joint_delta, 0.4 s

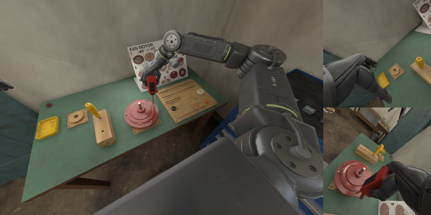R joints 92 58 -88 101 112 -62 -35, 505 -179 219, 0 0 -100, 27 96 0, 36, tips 11 17 104, 17 65 105, 3 66 105, -11 65 102, -23 62 92. L joints 147 61 -129 114 90 -67 50, 502 270 348, 0 0 -100, -100 0 0, 81, tips 13 10 103, 18 -89 104, 3 -90 105, -11 -90 102, -24 -88 86. Torso joints 717. Base. Camera 119 -34 571, 53 -27 -80, -46 -89 0

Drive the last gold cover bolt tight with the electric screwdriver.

R505496508493512485489485t505537485i500484497m500484495r501493499l500500500 L500501500501500500500500
